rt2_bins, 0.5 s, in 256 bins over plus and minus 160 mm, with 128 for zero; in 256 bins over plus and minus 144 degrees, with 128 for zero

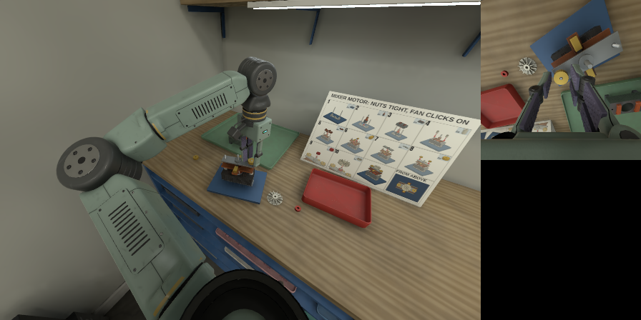R 636 -13 1002, 0 -1 -100, 71 70 0, 31. Base. Head 3 42. Camera 240 4 1349, 74 4 -67, 5 -100 0

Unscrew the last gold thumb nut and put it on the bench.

0 128 128 128 128 128 130 227 128 128 128 128 128
